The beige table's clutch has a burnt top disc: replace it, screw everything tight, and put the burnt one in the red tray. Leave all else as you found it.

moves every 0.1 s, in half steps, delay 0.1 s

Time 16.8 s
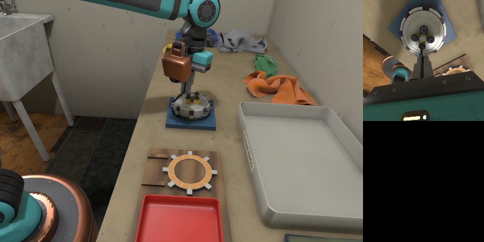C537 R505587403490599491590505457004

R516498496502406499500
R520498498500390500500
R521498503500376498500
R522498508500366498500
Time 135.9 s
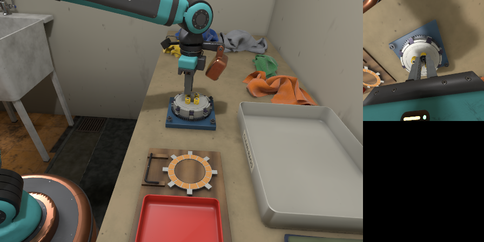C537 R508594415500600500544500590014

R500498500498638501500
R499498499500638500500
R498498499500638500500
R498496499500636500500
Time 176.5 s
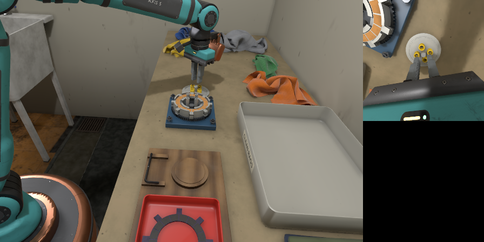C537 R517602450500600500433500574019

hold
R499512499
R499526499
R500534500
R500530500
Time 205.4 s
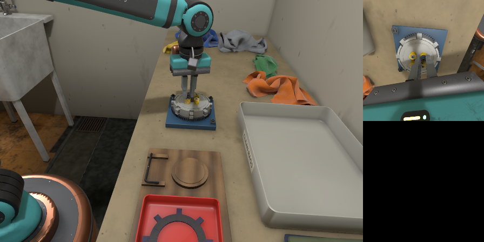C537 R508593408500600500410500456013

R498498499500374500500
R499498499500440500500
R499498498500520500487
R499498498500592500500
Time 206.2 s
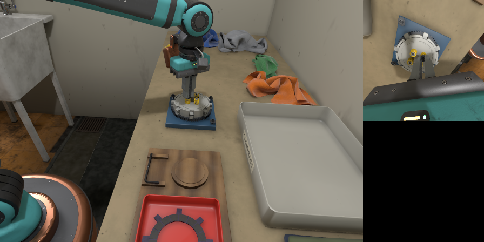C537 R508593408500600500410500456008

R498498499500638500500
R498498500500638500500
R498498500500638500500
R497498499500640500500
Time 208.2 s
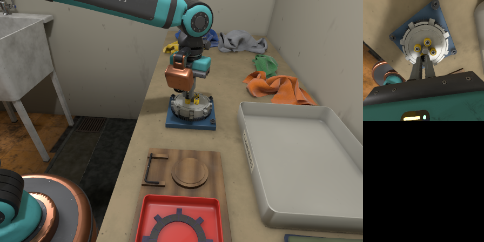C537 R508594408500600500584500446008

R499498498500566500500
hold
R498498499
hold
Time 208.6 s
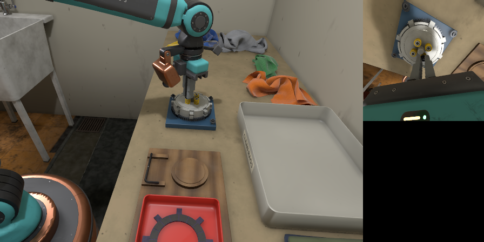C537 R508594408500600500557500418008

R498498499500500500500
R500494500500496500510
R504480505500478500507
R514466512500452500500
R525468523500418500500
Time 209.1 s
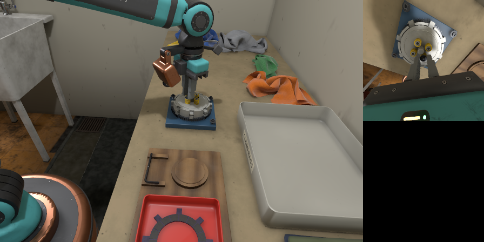C537 R508592408500600500562500422015

R536480534500392500500
R540494539500374500500
R543498541500370500500
R544496541502368499500
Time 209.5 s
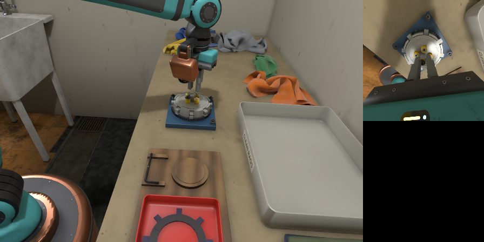C537 R513589413499600500593500463015

R544498541502368500500
R544498540502368498500
R543500540500368498500
R542504539501368498500
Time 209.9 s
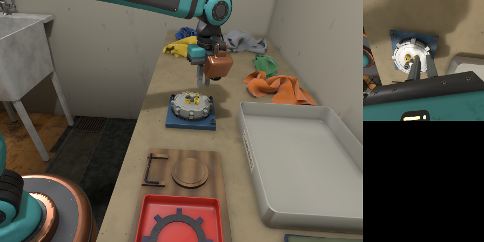C537 R521589420499600500592501539015

R539514536500366500500
R530530527500366500500
R518544517502372499500
R507550508502386499500
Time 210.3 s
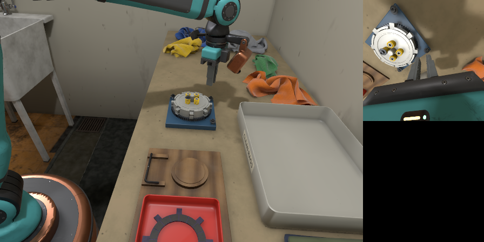C537 R529593427500600499528501596015

R502548502502408500500
R500532500500444500500
R498514498500474498500
hold
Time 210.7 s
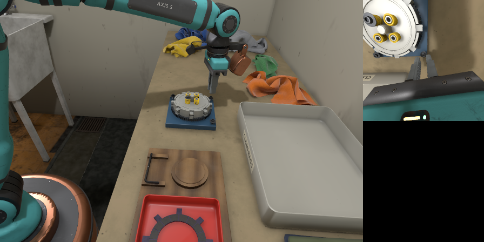C537 R529600427500600500481500598015

hold
hold
R500500500
R500512500
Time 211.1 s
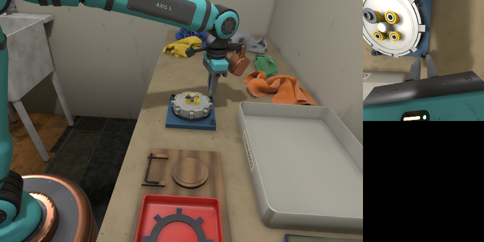C537 R529600427500600500478500598015

R500524502
R500528502
R500524500
hold
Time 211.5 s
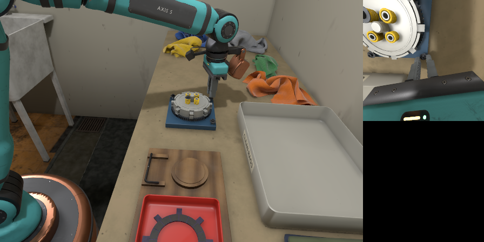C537 R530604428500600500478500598015

R498506498
R498500500
R498498500500500500485
hold
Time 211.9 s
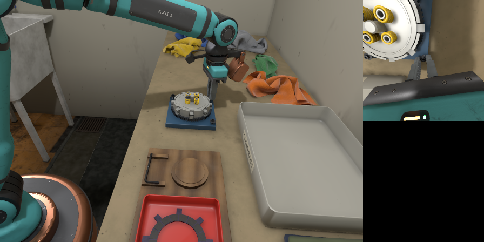C537 R530606427500600500478500598015

hold
hold
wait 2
R498476500502480500500
R498454500500456500500
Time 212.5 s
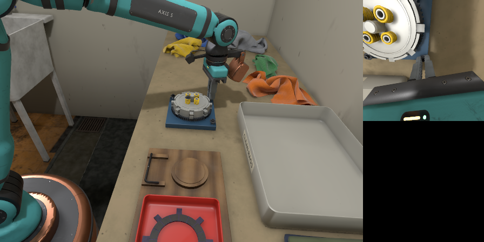C537 R529606428500600500478500598008

R498440500500418500500
R498442499500390500500
R496448498500372500500
R496450495500366500500
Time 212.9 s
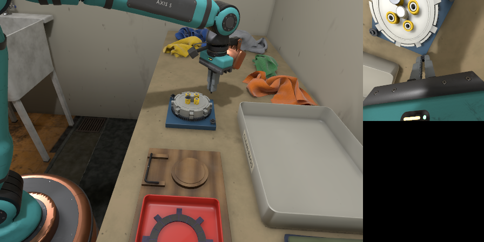C537 R529596428500600500428500569008

R489454488500364500500
R481460481501362502500
R473472474501362502500
R466482469500362500500
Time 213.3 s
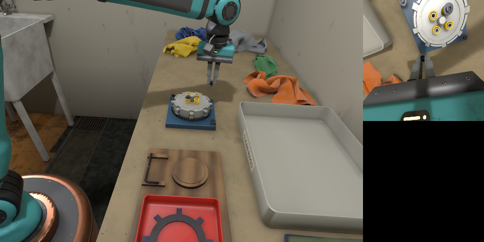C537 R528590426500600500400500506008

R463490467500364500500
R463496466500364500500
R461496466500364500500
R462498467500362500500
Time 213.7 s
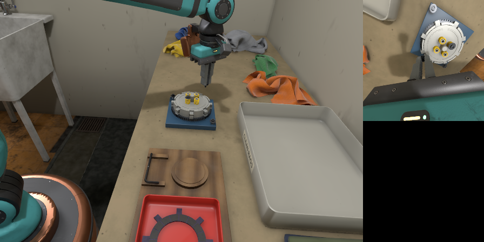C537 R522588420500600500426500433008

R463502468500366500500
R470508473500374500500
R479514482498398501500
R488508490498436500500
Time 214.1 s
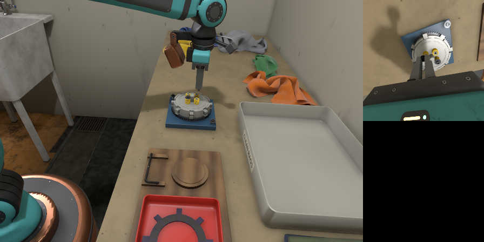C537 R516590415500600501494501400008

R494504496
hold
hold
hold
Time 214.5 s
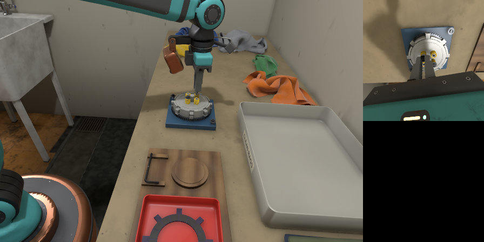C537 R515591415500600500514500401008

hold
R498502500500500498500
R498506500
R498508500
R498508500
R498508500
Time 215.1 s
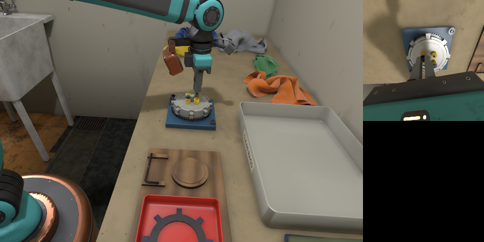C537 R515592415500600500514500401008

R498508500500520500500
R498504500500562500500
R500500500500604500500
R500500498502628500500
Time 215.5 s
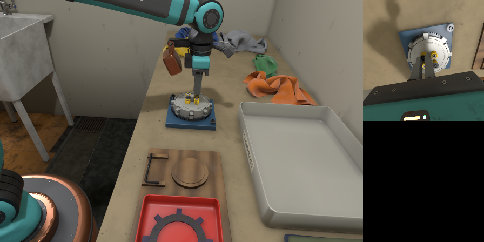C537 R515593415500600499495499400008

R500500498502636500500
R499500498502638499500
R499500498500640500500
R499500499500640500500
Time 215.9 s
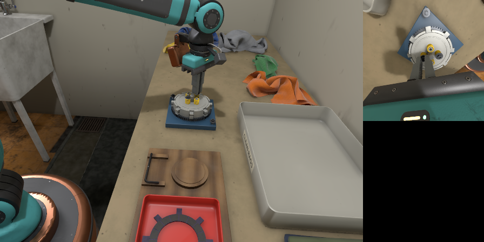C537 R515593415500600500426500433008

R498500499500640500500
R498500499500640500500
R498500498500640500500
R500500498498638500500
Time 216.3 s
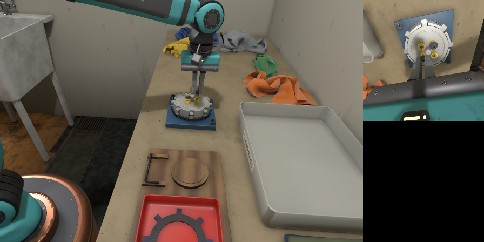C537 R515593415500600500400499508008

R500500498498638500500
R499500498497638499500
R499500498499640498500
R499500499499640499500
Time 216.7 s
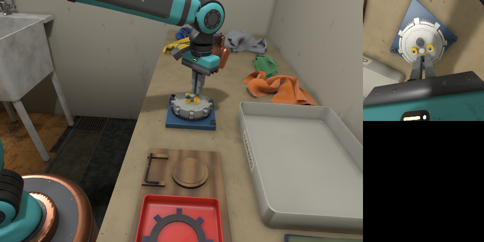C537 R515593415499600500437500578008

R498500499500640500500
R499500497500640500500
R498500500498640500500
R498500498498638500500
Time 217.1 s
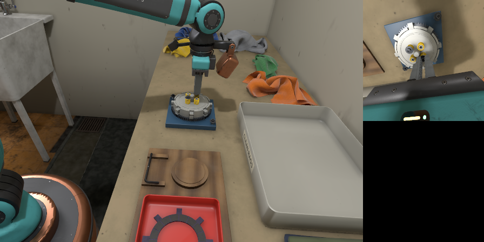C537 R515593415499600501513499599008

R498500499498638500500
R497500499500638500500
R499500498500640500500
R499500499500640500500
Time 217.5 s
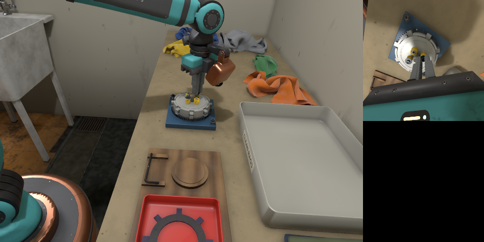C537 R515593415500600501581500559008

R498500499499640502500
R498500499499638502500
R498500500500638502500
R498500500500638500500
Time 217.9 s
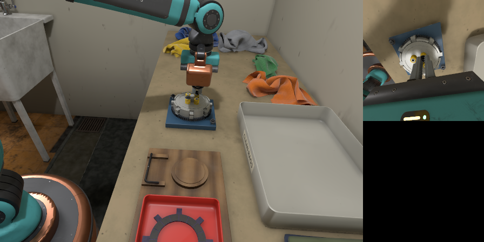C537 R515593415500600501598500482008

R498500499500636500500
R497500499500602500500
R499500498500558500500
hold
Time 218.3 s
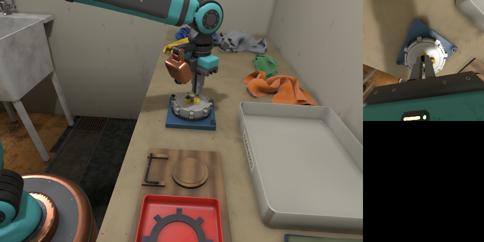C537 R515593415501600500561500421008

hold
hold
R498500499500456500510
R498498499500410500505
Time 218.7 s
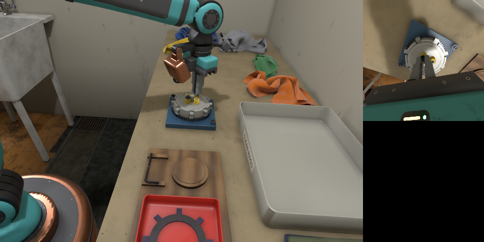C537 R515594415501600500562500422018

R498498499500374500500
R497496500500364500500
R498496501500362500500
R498496501500360500500
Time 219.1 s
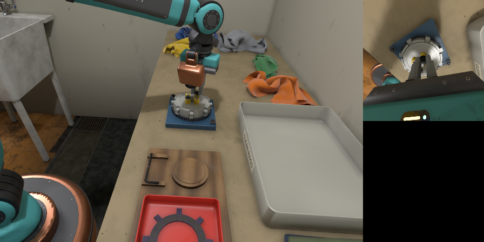C537 R515594414500600500597500476013

R498496500500360500500
R498496498500362500500
R498496499501362498500
R498498499501362498500
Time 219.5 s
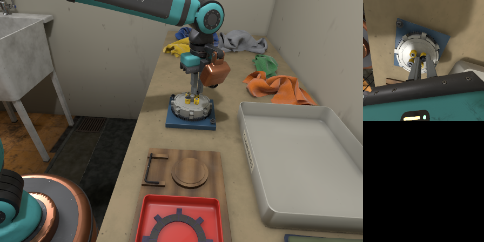C537 R515593415499600500578500563013

R498498499501362498500
R499498498500362500500
R499498498500362500500
R498498501500362500500
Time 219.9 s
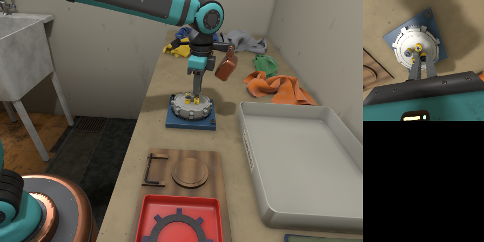C537 R515593415500600500518500598013

R498496500502362500500
R498496500502362500500
R499496497500362500500
R498498499500360500500
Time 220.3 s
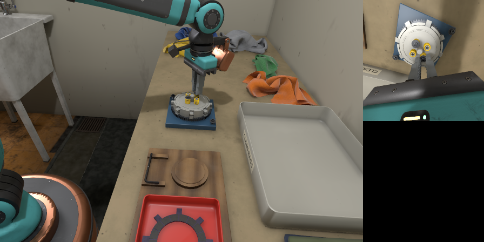C537 R515593415500600500441500581013

R499498499500360500500
R499498498500362500500
R499498498502362499500
R498498500502362500500
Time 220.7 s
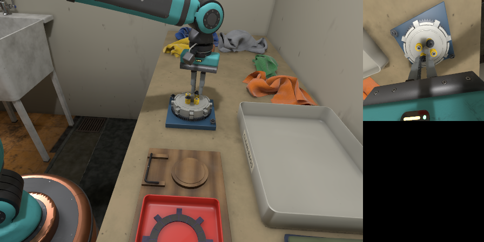C537 R515593414500600499400500503013

R498498500500362500500
R498498500500362500500
R498498499500366500500
R498498499500374500500
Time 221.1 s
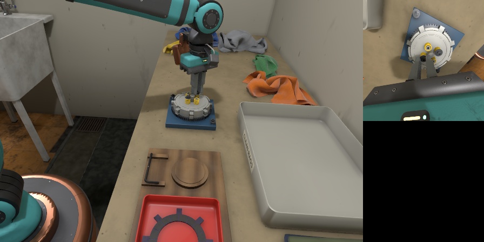C537 R515593415500600500423500437013

R499498499500438500500
R499498498500520500487
R499498498500590500500
R499498498498624501500
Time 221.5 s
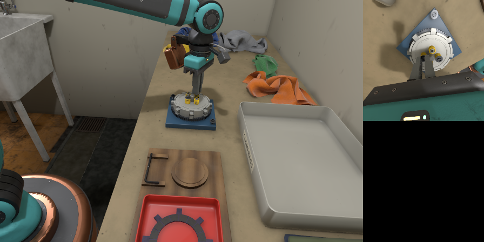C537 R515593415500600500443500418008

R499498498500636500500
R498498499500638500500
R498498499500640500500
R498498499500638500500
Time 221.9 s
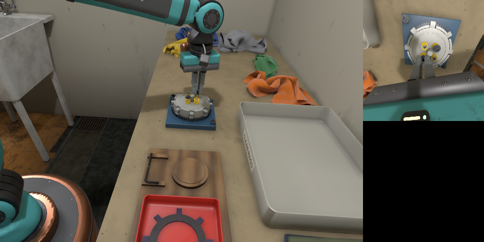C537 R515593415500600500400500493008

R498498500500638500500
R498498498500638498500
R497498499500640500500
R499498498500640500500
